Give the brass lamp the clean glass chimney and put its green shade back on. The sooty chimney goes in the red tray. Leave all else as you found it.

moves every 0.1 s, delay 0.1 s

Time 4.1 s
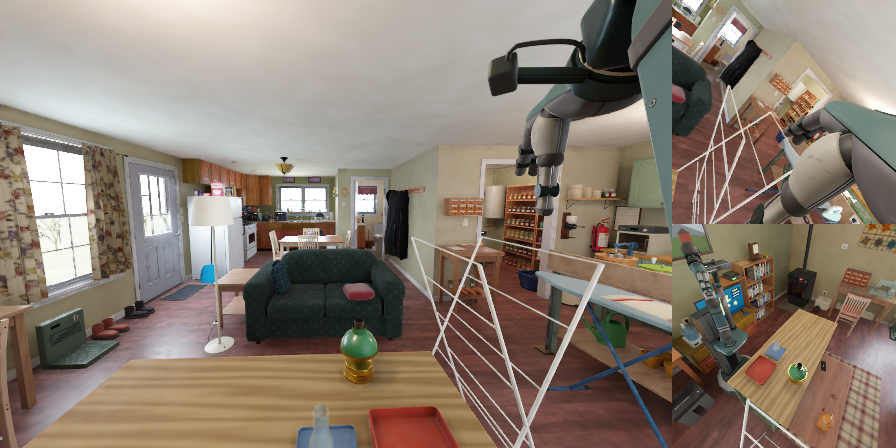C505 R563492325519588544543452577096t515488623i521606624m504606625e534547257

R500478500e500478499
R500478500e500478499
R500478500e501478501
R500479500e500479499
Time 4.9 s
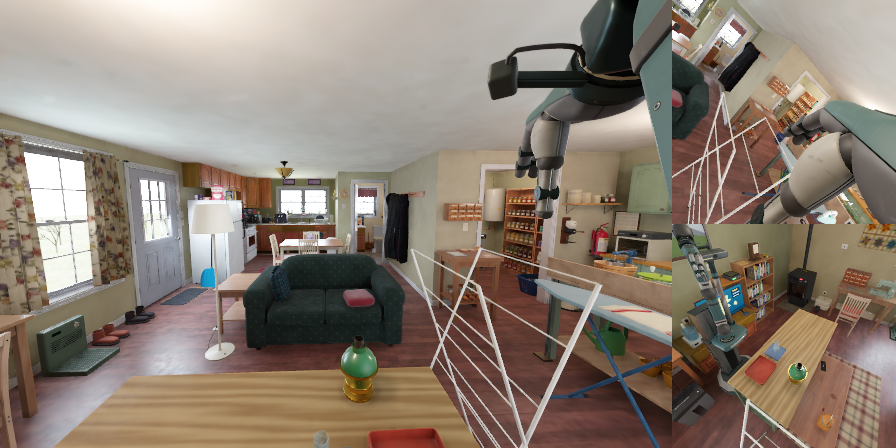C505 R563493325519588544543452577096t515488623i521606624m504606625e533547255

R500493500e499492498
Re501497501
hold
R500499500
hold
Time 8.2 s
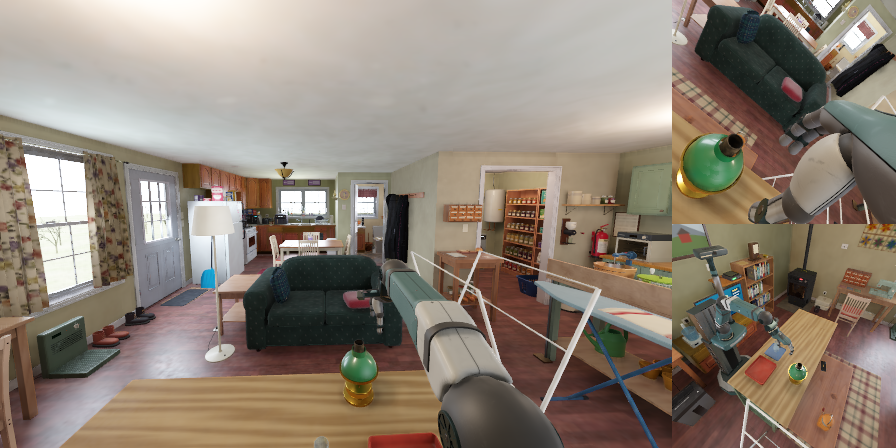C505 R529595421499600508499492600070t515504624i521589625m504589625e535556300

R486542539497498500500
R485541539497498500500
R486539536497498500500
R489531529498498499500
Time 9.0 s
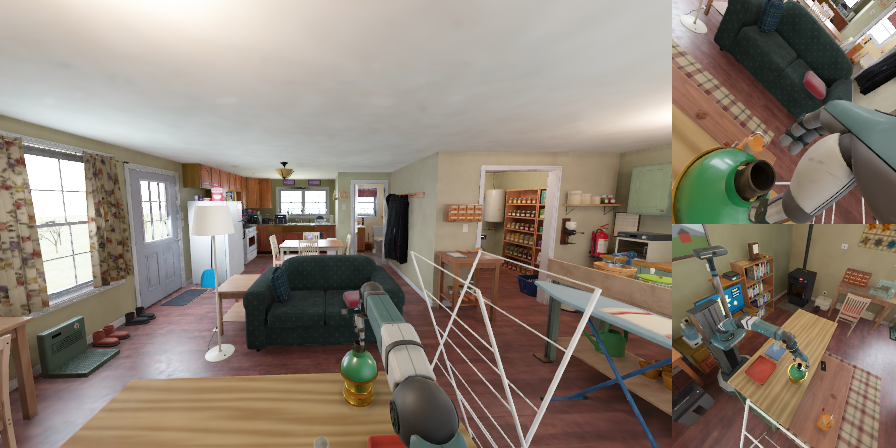C505 R520622446500600500494500600070t515504624i521589625m504589625e531583330

hold
hold
R498513499t500502500i500499500
R496526497t500507500i500496500m500498500
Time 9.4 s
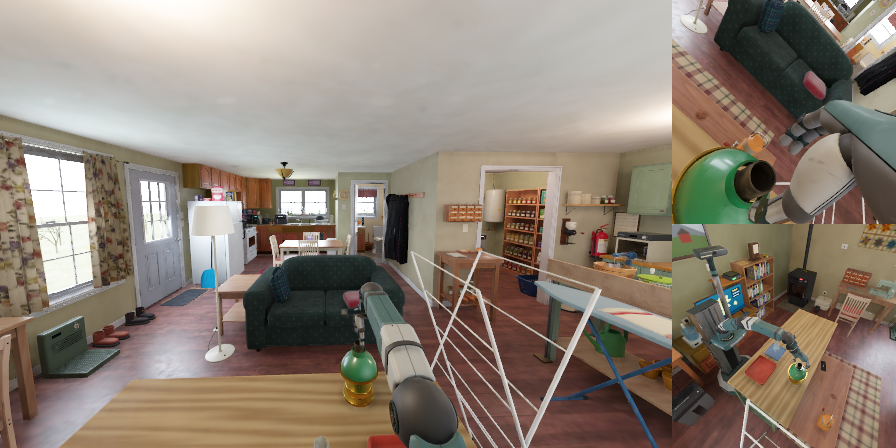C505 R520622446500600500494500600070t515504624i521589625m504589625e531583330

R497531497t500506500i500495500m500495500
R499527499t500513500i500487500m500488500
R500517500t500512500i500487500m500488500
R500507500t500511500i500488500m500488500
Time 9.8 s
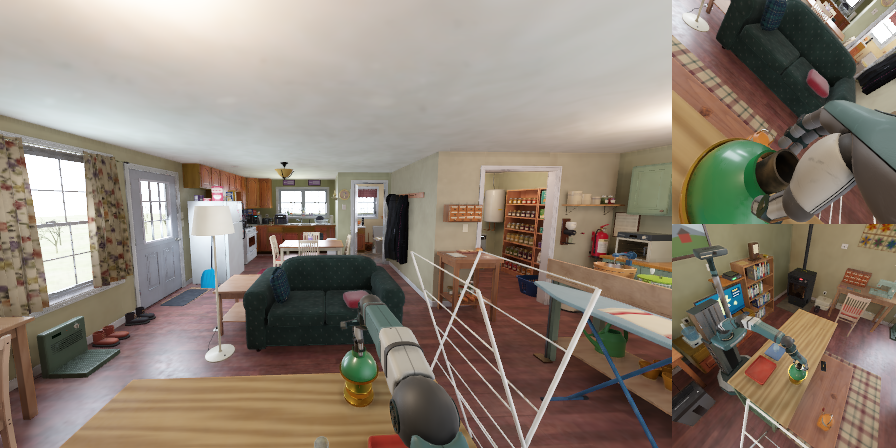C505 R519633445500600500493500600057t515511624i521583625m504584625e531581328

Rt500499500i500499500m500492500
Rt501507499i500496499m500499499
Rt501516497i500492498m500498498
Rt502522496i499489498m500497498
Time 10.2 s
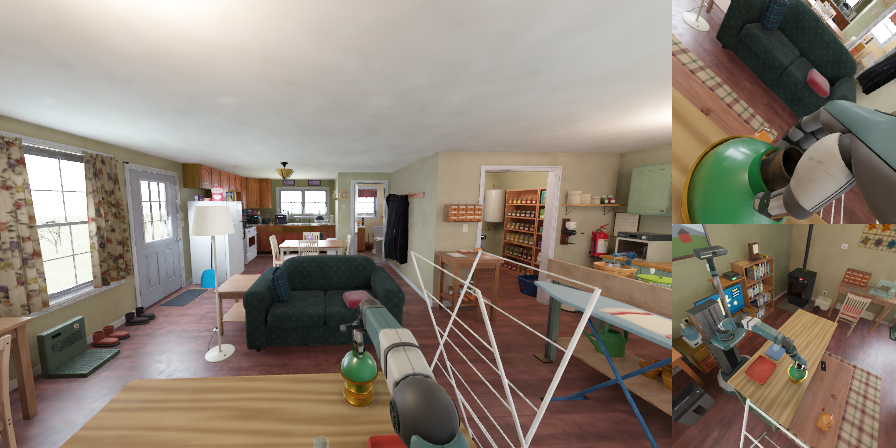C505 R519635445500600500493500600048t515514624i521577625m504577626e530581328

Rt501520497m500495499
Rt501520497i499486498m500493499
hold
R500496500e500496500
R500490500e500489500
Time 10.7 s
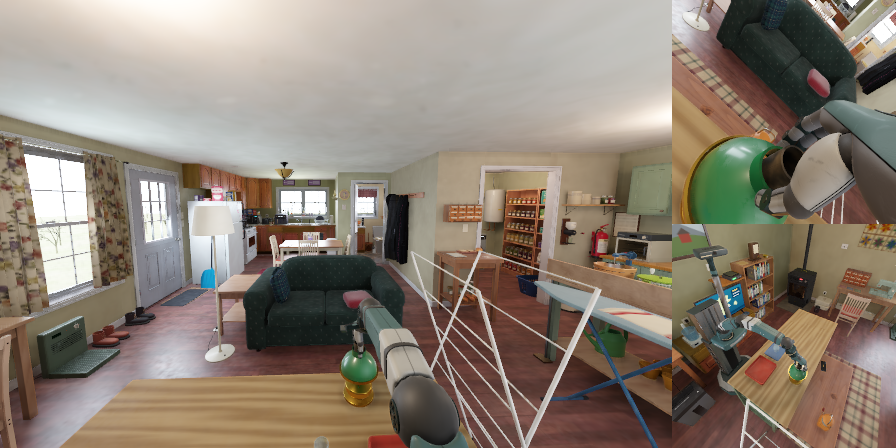C505 R519635445500600500493500600046t515516624i521577625m504578625e531581328

R500481500e500481500
R500475500e500477500
R500469500e500476500
R500471500e500477500
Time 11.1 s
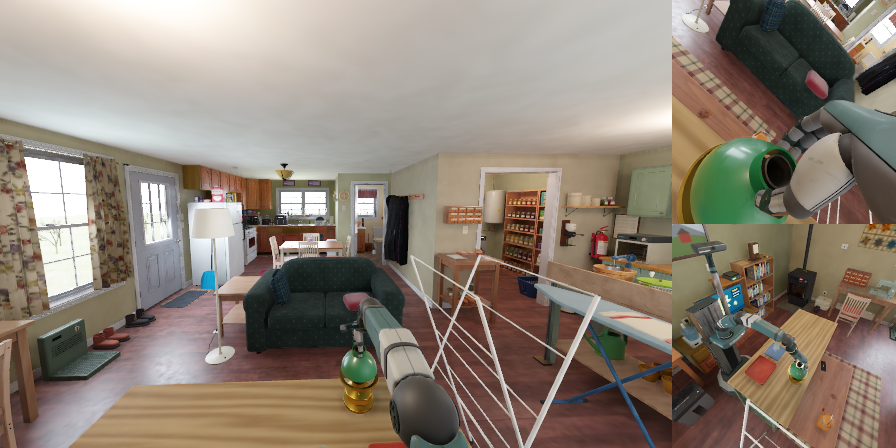C505 R519635445500600500493500600046t515516624i521577625m504577625e530582328

R501475500e500478500
R501479500e500478500
R500478500e500477500
R500476500e500477500
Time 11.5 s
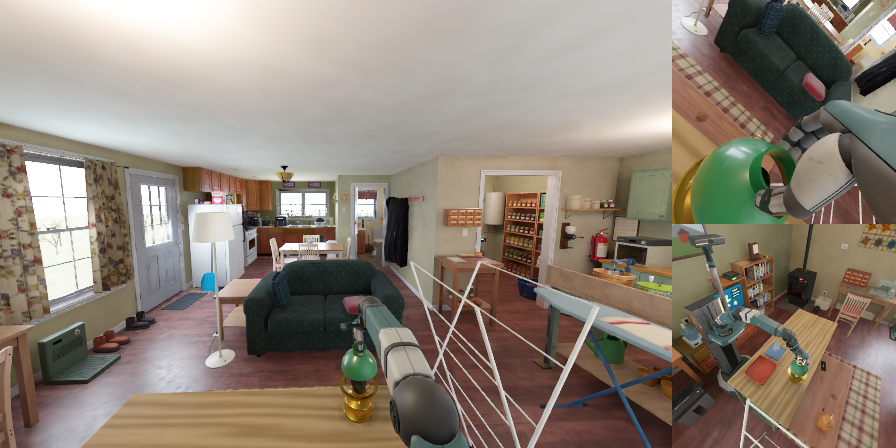C505 R519634445500600500494500600046t515516624i521577625m504577625e531582328

R500476499e500477500
R500478499e500478500
R500481500e500479500
R500487500e500481500
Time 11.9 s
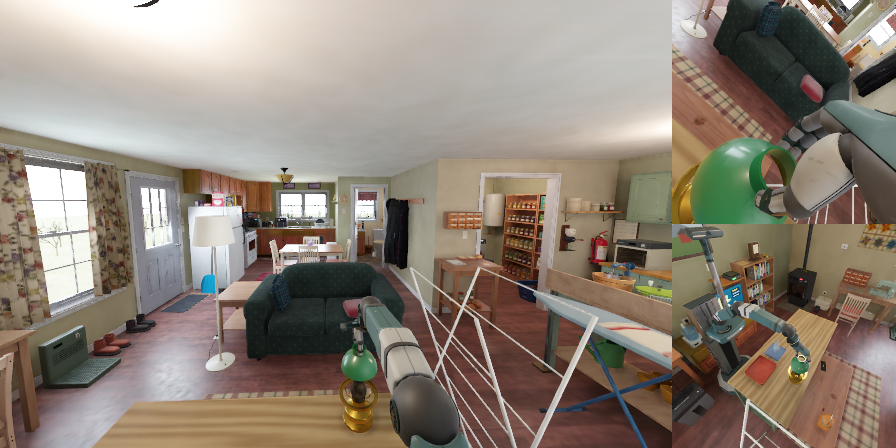C505 R519634445500600500493500600046t515516624i521577625m504577625e531581328

hold
R500499500
hold
hold
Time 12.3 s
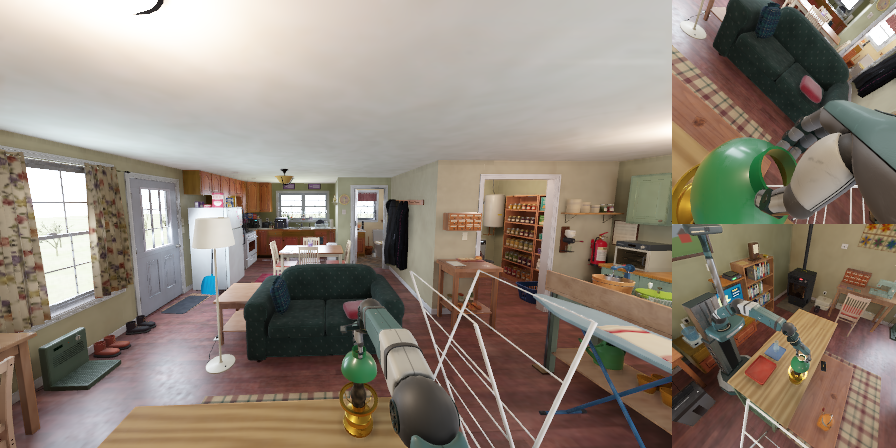C505 R519635445500600500493500600046t515516624i521577625m504577625e531581328

hold
R511497500500501500500
R524495500500503500500
R540492500500506500500
R550492500500508500500
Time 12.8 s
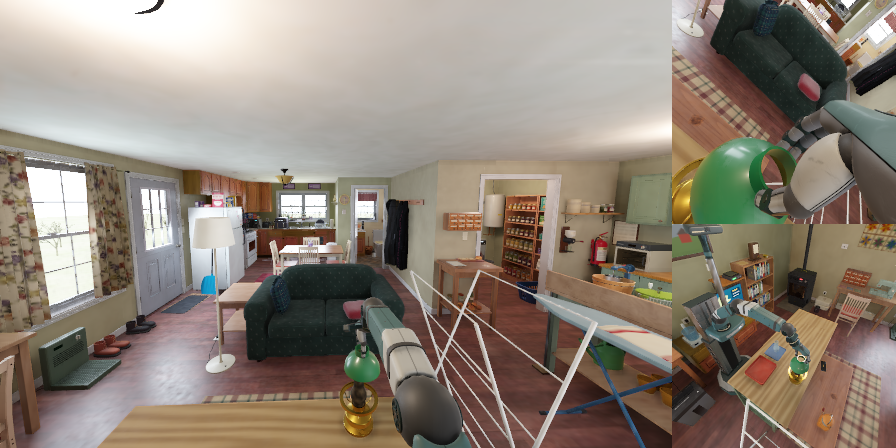C505 R523634445500600500495500600046t515516624i521577625m504577625e532580328

R555500500500509500500
R555511500500508500500
R549527501500507500500
R540539501500506500500
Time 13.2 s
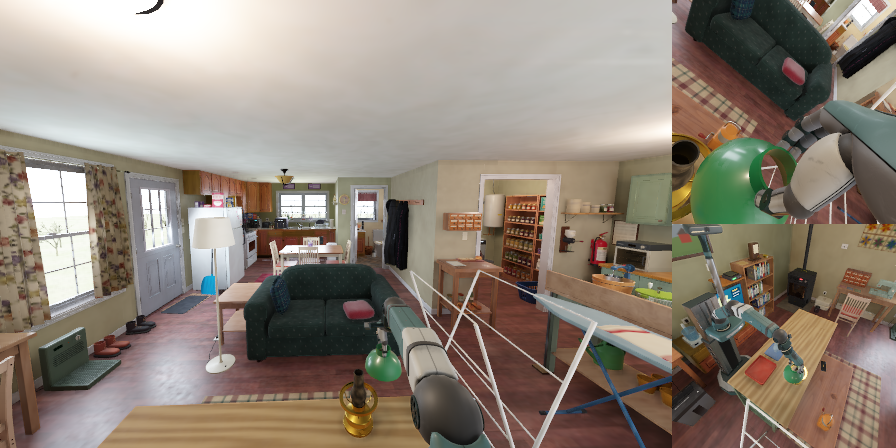C505 R544635445500600500507500600046t515516624i521577625m504577625e540580328

R530548500500505500500
R523552500500504500500
R516555500
R512557500500501500500
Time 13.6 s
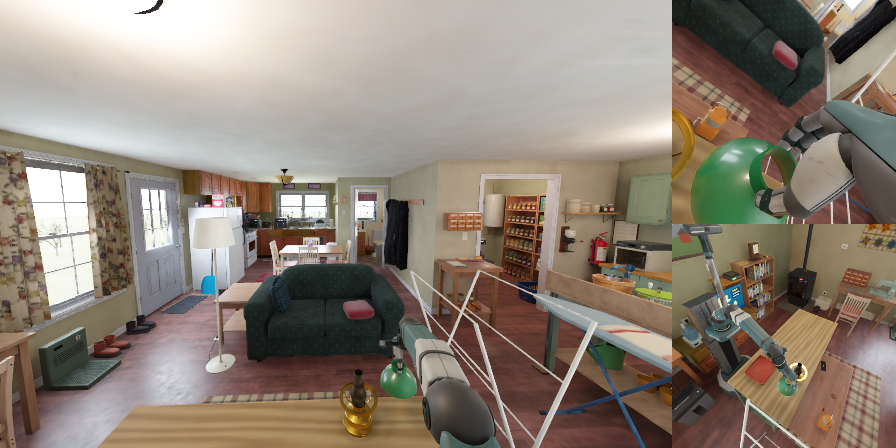C505 R557654445499600500515501599046t515516624i521577625m504577625e545584330

R508557500500501500500
R505555500500501500500
R502548500
R501538500
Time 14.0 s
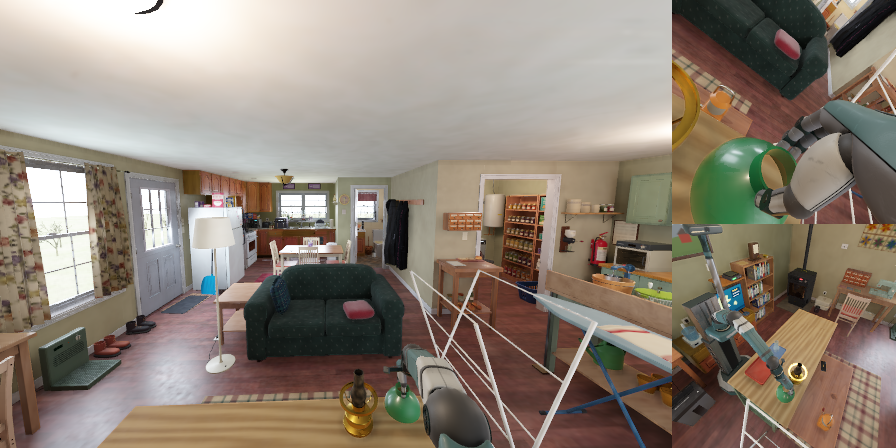C505 R561678445499600499516501599046t515516624i521577625m504577625e547593335

R501526500
R500517499
R500508500
hold
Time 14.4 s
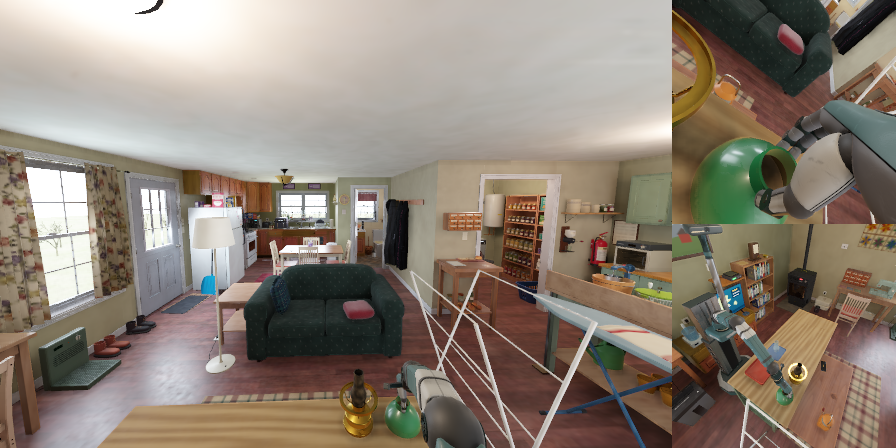C505 R561690445499600499517501599046t515516624i521577625m504577625e548599338

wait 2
Rt500510498i500493499m500497499
Rt500501500i500499500m500499500
Rt500498500i500502500m500502500
Rt500496500i500504500m500504500
Rt500493500i500508500m500509500
Rt500493500i500508500m500507500
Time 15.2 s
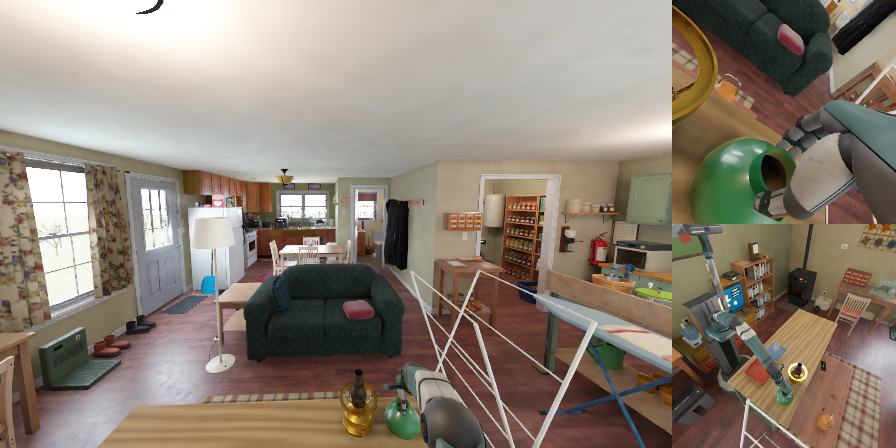C505 R561691445499600499516501599052t515513624i521580625m504580625e548600338

Rt500496500i500505500m500504500
Ri500501500
hold
hold
R500489499
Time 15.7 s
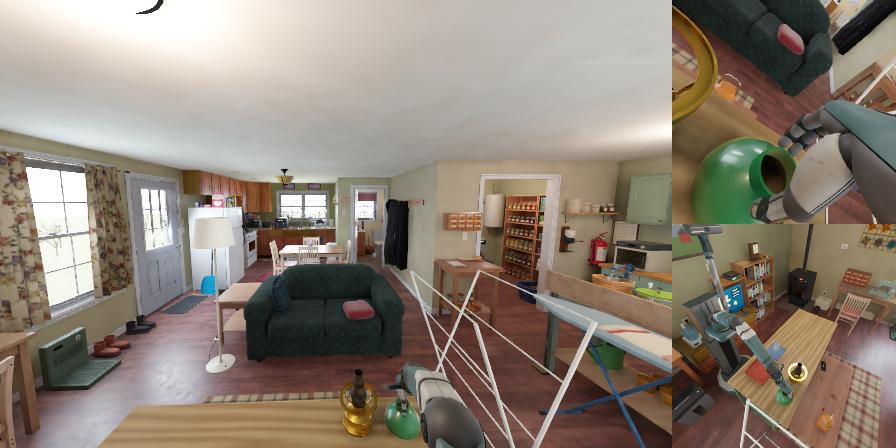C505 R561691445499600499516501599063t515508624i521586625m504586625e548600338

R499476499t501504500i500496500m501496500
R495460500500499500500t501506500i500497500m501498500
R490452500500498500500t500504500i500497500m500496500
R482448500500497500500t500507500i500496500
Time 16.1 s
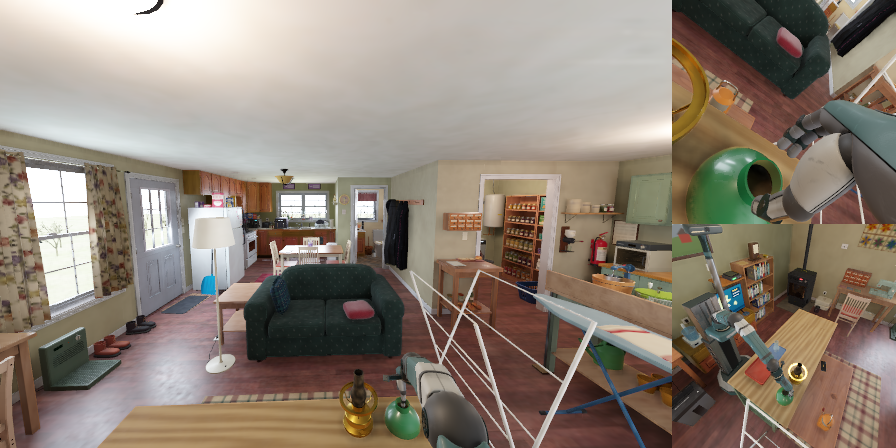C505 R560679445500600499516501599057t515511624i521583625m504583625e547595336

R474450499500496500500t499500500i500499500m500499500
R465455499500495500500t500499500
R458461499500493500500
R452467500500492500500
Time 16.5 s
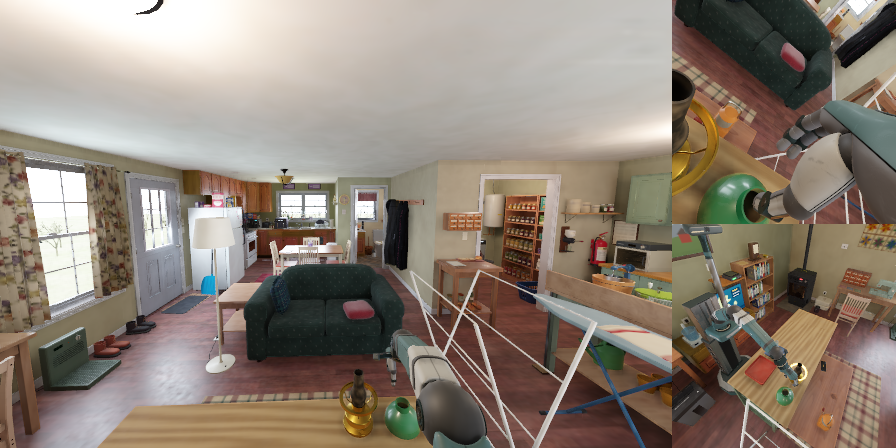C505 R548659445500600500509500600054t515513624i521581625m504582626e542585331

R448472500500492500500
R447481499500492500500
R450488499501492500500
R463500499501494500500
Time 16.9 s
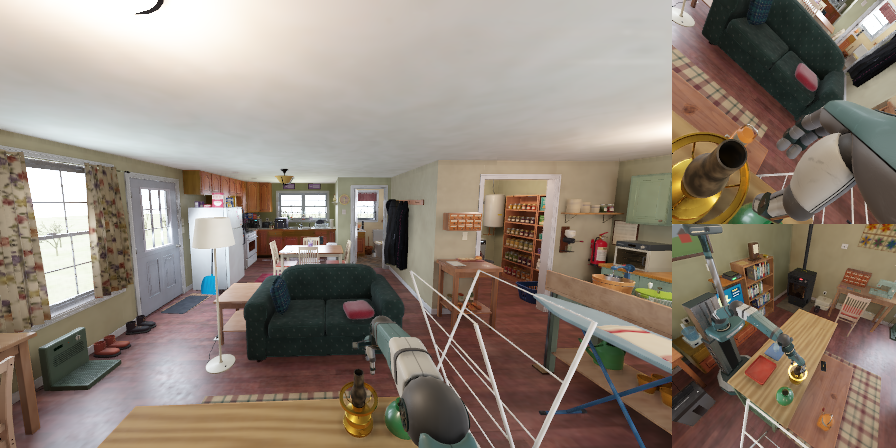C505 R525649445500600500496500600055t515512624i521581625m504582626e533581329

R477509500500497500500
R489510500
hold
R498500499500500500500
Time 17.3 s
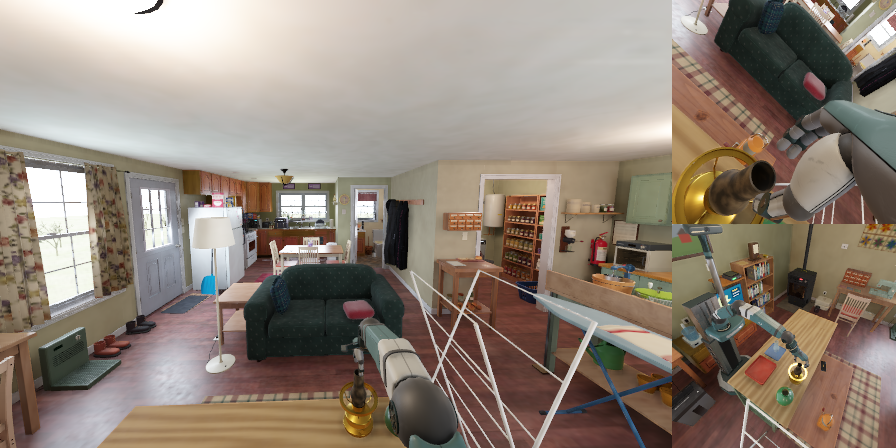C505 R519652445500600500493500600055t515512624i521581625m504582626e531582329

hold
R500500500
hold
R500502500t500501500i500499500m500499500
R500513500t500506500i500496500m500498500
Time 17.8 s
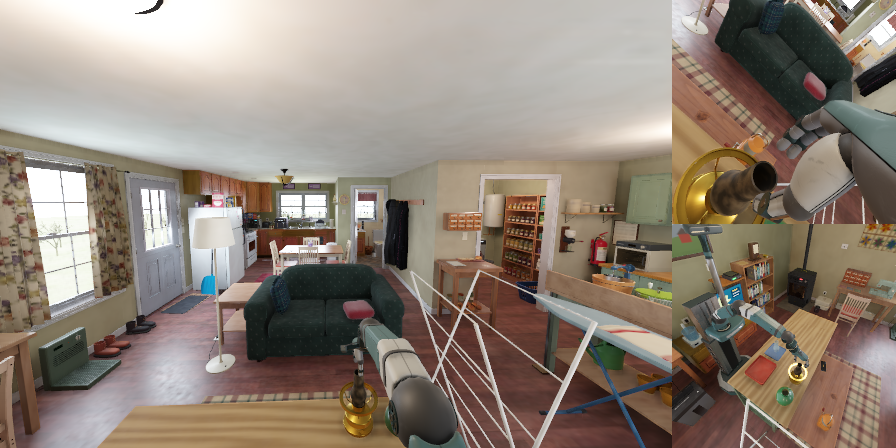C505 R519652445500600500493500600055t515512624i521581625m504582626e531582330

R500526500t500505500i500495500m500495500
R500532501t500512500i500488500m500488500
R500529500t500511500i500488500m500488500
R500517500t500511500i500488500m500487500
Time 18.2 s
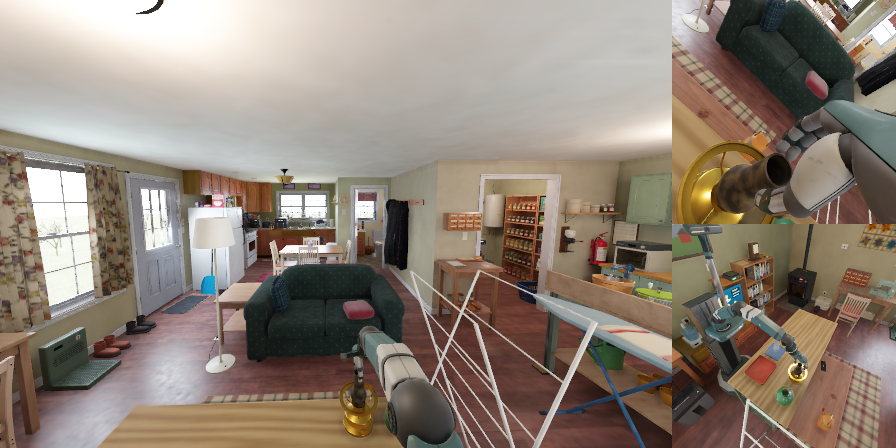C505 R519660445500600500493500600043t515518624i521576625m504577626e530585331

Rt500499500i500494500m500494500
Rt501506498i500496498m500500499
Rt502515496i499492497m500499498
Rt502521495i499490497m500498498
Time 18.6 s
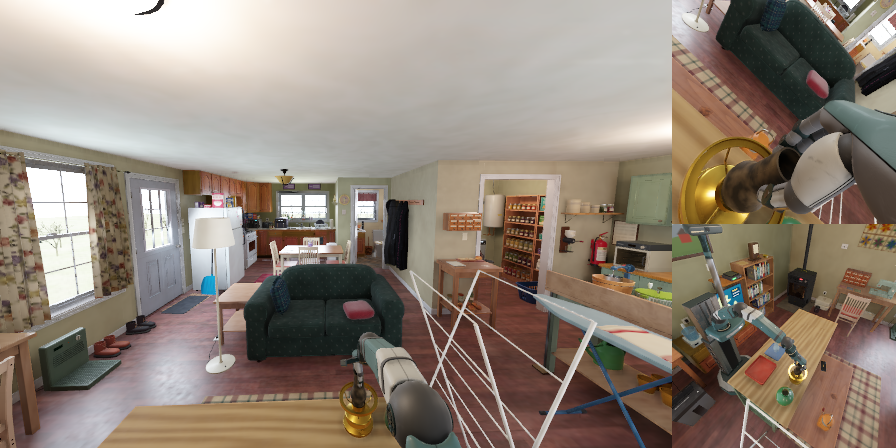C505 R519664445500600500493500600032t515521625i521568626m504568626e530586332

Rt502519495i499489497
Rt502519495i500486496m500494498
hold
R500501500
R500496500i499486497
R500489500
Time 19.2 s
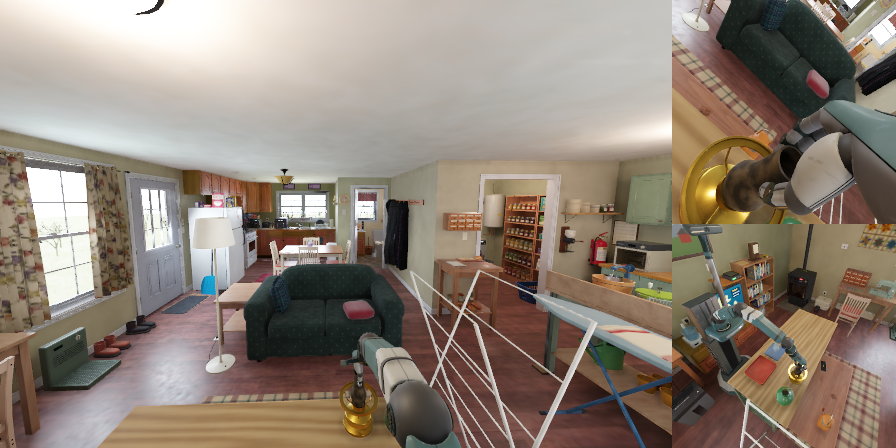C505 R519664445500600500493500600030t515524624i522569625m504568625e530586332

R500477500
R500467499
R500467499
R500477500
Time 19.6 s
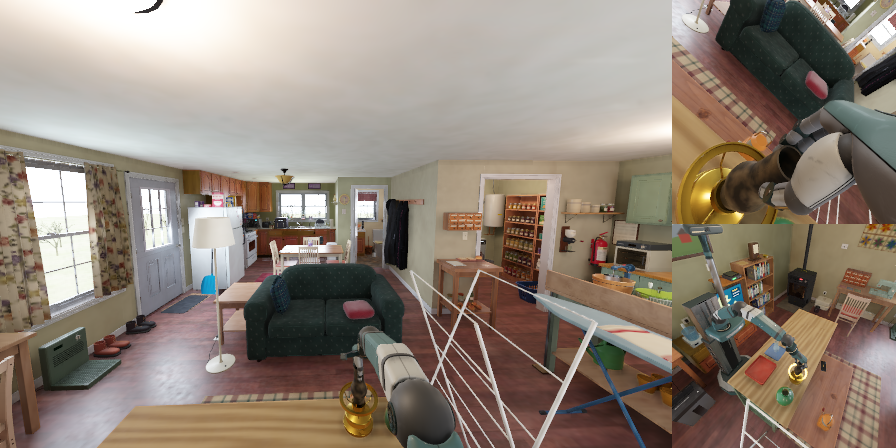C505 R519656445500600500493500600030t515524624i521569626m504568625e530584330

R500488501
hold
R500499499
hold
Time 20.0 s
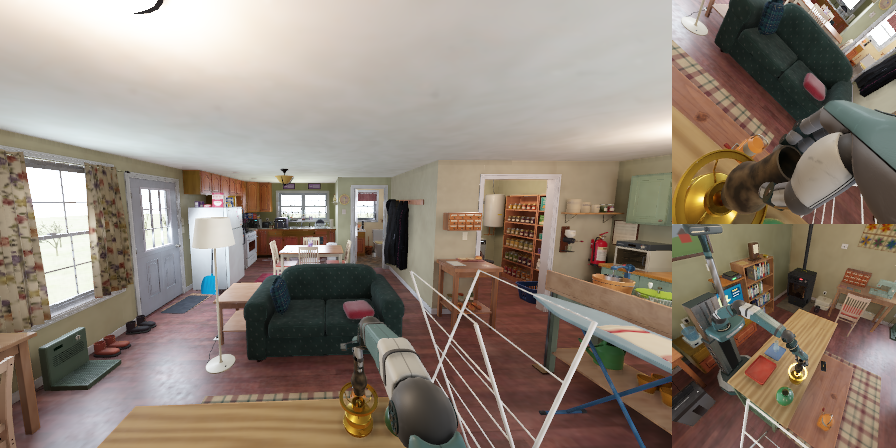C505 R519650445500600500493500600030t515524624i521569626m504568625e530582329

R500499499
R502493494
R506487485500501500500
R511491471500502500500
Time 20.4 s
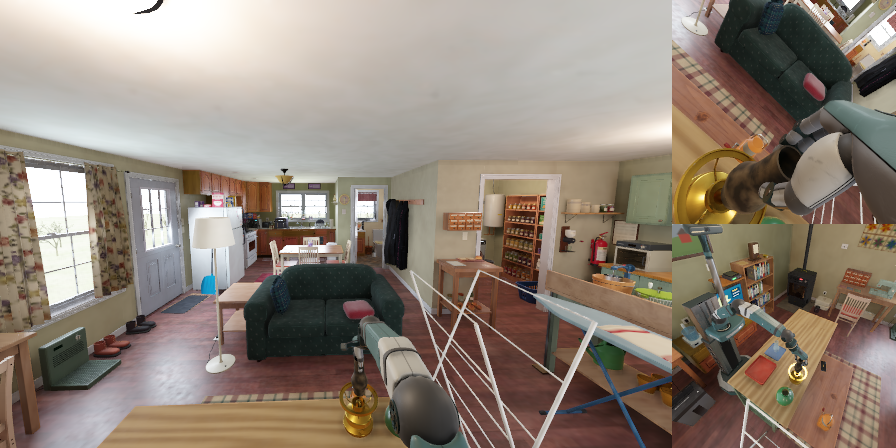C505 R519649443500600500493500600030t515524624i521569626m504568625e531581328

R516500458500503501500
R519508451500503501500
R520512448500503500500
R520514448500504500500
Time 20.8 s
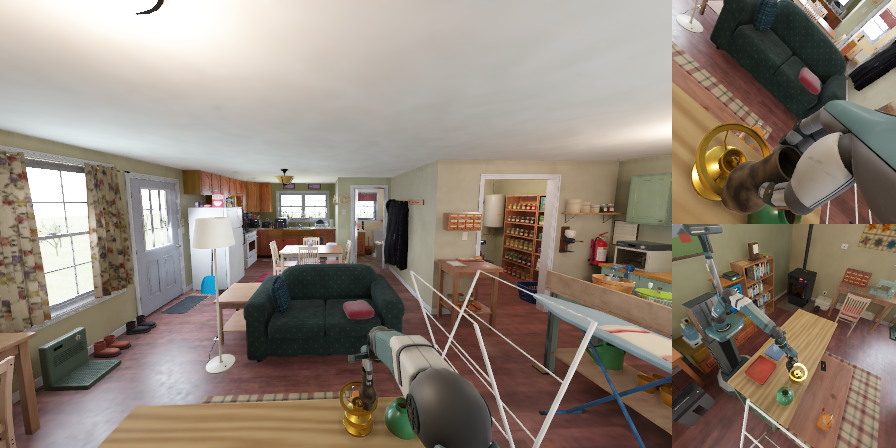C505 R526649426499600501497499600030t515524624i521569626m504568625e533567316

R520515448499504501500
R520515448499505501500
R519517448499505501500
R519521450499505500500
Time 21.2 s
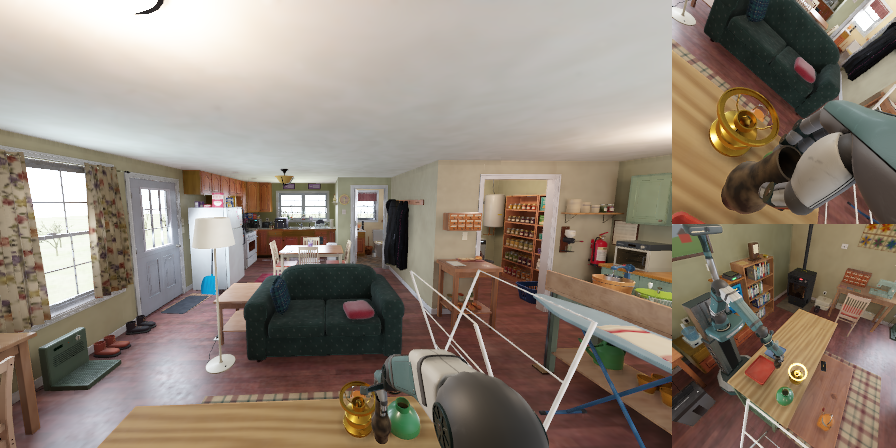C505 R533655404498600502504498600030t515524624i521569626m504568625e535557302

R519525453499505500500
R517533458499504500500
R514538465500504500500i499486496m500496499
R509539477500503500500
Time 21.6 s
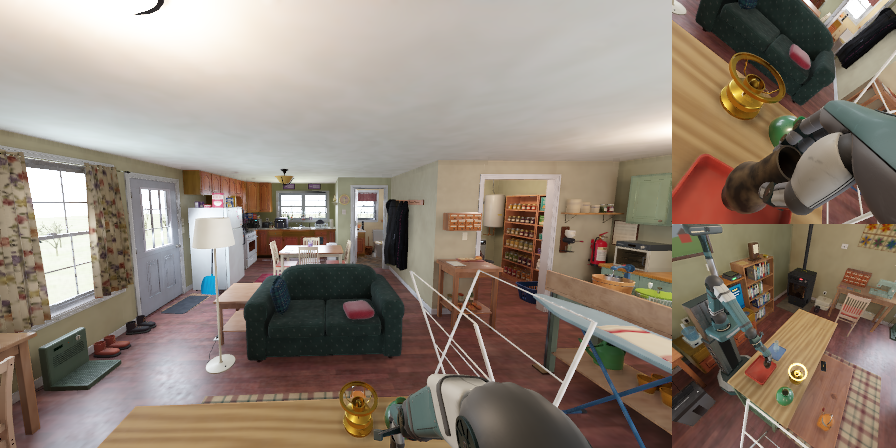C505 R540667386498600502510498599030t515524624i521569626m504568625e537553293

R506536488
R503527496499501500500
R501518499
R500508500
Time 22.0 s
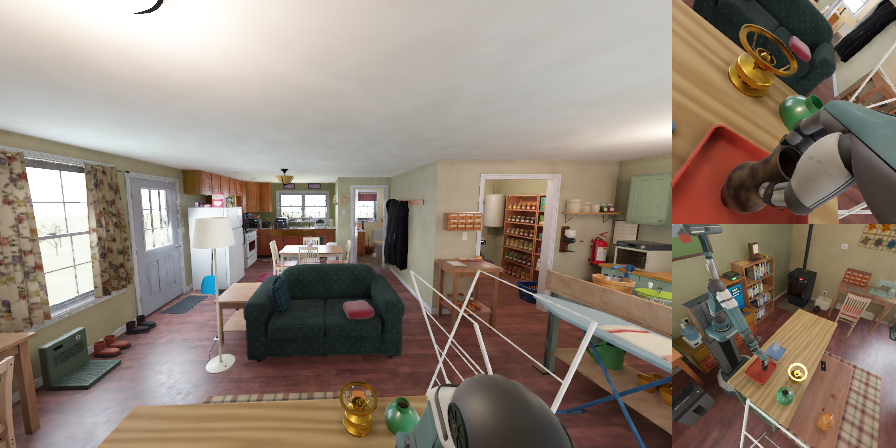C505 R542680381497600502513499599030t515524624i521569626m504568625e539556299

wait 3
Rt501510498i500493498m500498499
Rt501500500i500499500m500499500
Rt500498500i500502500m500502500
Rt500496500i500504500m500504500
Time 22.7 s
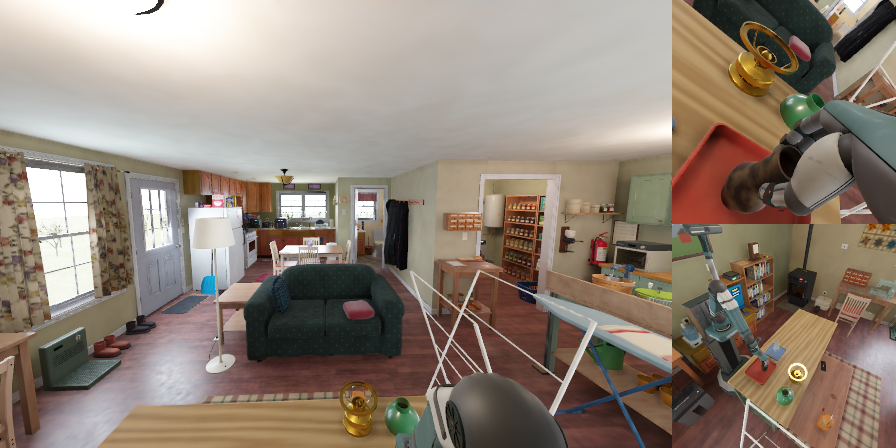C505 R542681381497600502513498599032t515523624i521570625m504569625e539557301

Rt500493500i500508500m500509500
Rt500493500i500508500
Rt501496500i500504500
hold
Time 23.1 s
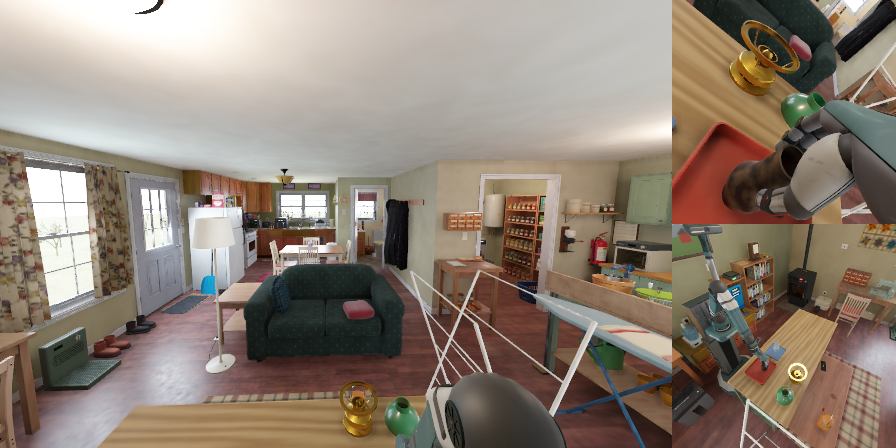C505 R542682381497600502513499599046t514516624i521578626m504577625e539557301

hold
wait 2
R500488500t500496500i500504500m500504500
R499476500
R494464499500498500500
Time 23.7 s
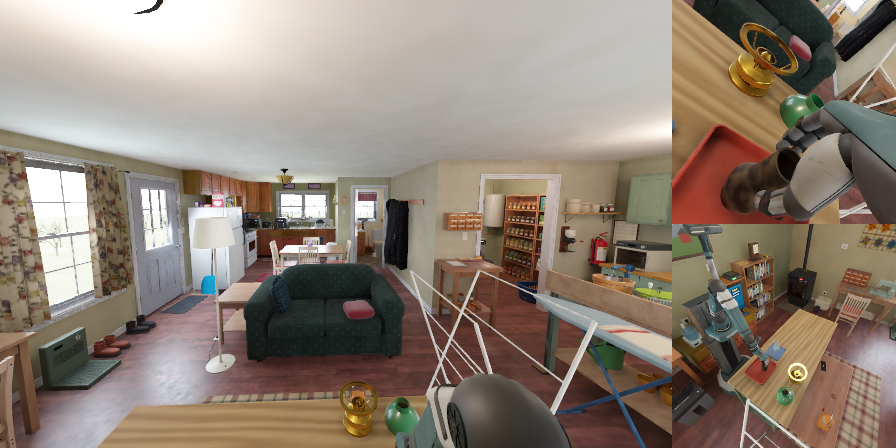C505 R542679381497600502513499599051t515514624i521580626m504580625e539556300

R486461497500496500500i500501500
R470467495500492499500
R455479492500488499500
R445490491499486499500
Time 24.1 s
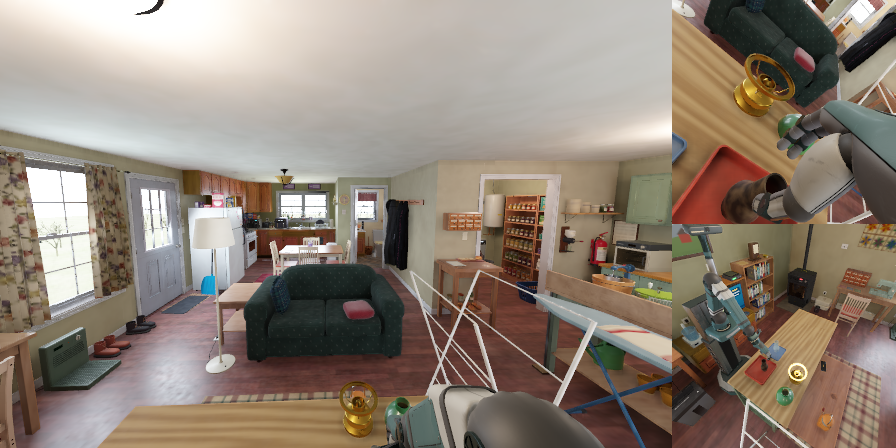C505 R533665380498600502504498600055t515512624i521582626m504582625e536551288

R440497490499485499500
R438502490500484500500
R438505490500484500500
R439507490499485500500
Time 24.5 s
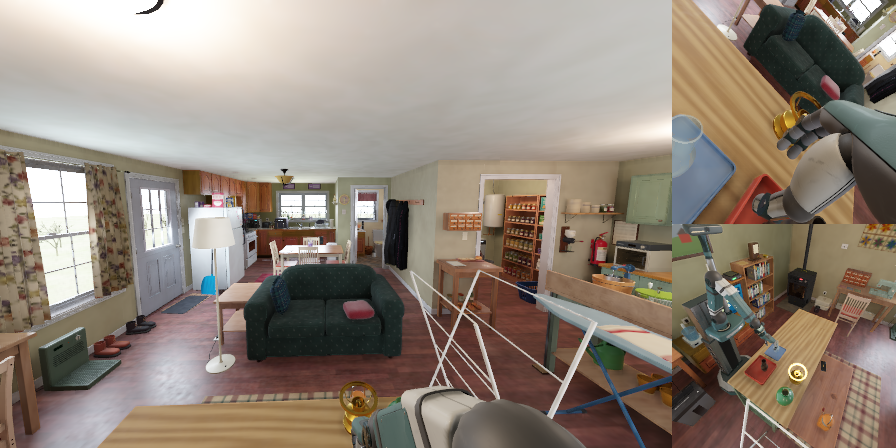C505 R510663376499600501483499598055t515512624i521582626m504582625e531550285

R442508490499486500500
R455511492500489500500
R470513494500493500500
R484510497
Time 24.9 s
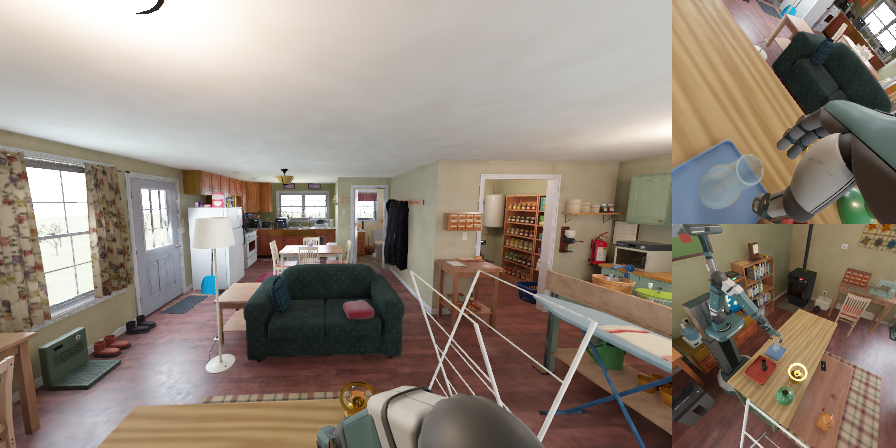C505 R490668372501600500465500594055t515512624i521582626m504582625e525552289

R493504499500499501500
hold
R499500499
hold
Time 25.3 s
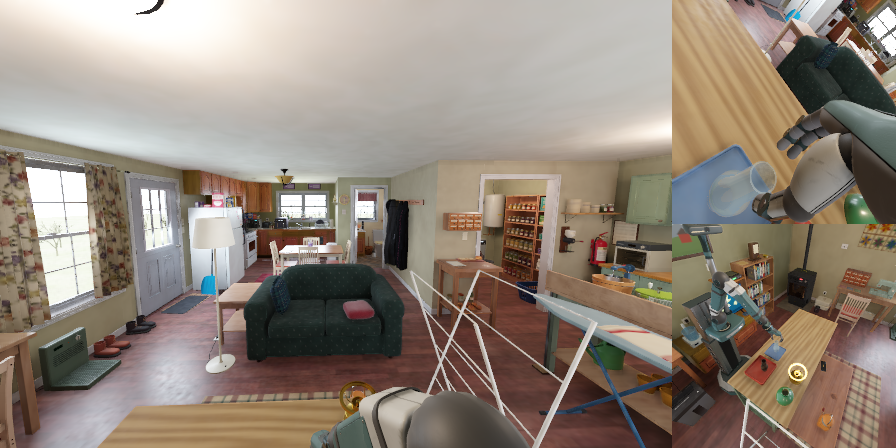C505 R488669372500600500464500593055t515512624i521582626m504582625e524552290

hold
R500508499
R500517498t500502500
R500526499t500507500i500496500m501498500
R500529500t500505500i500495500m501496500
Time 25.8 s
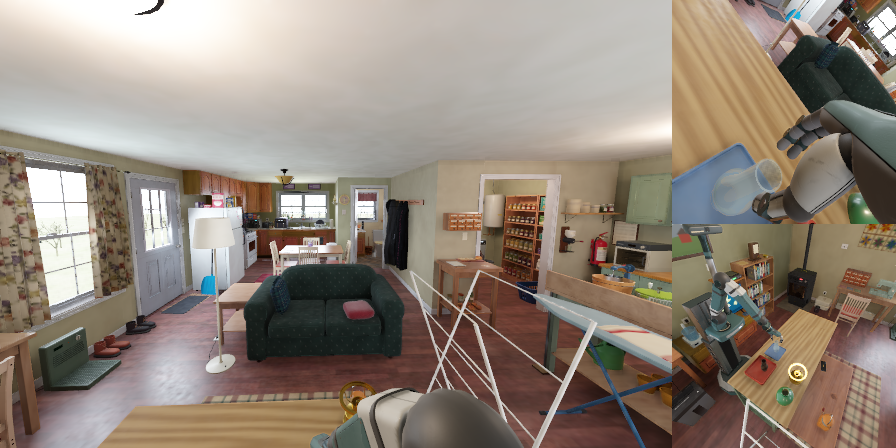C505 R488673372500600500464500593054t515512624i521581626m504582625e522554294

R500526500t500512500i500488500m500488500
R500519499t500511500i500488500m500488500
R500510499t500510500i500487500m500488500
Ri500494500m500488500
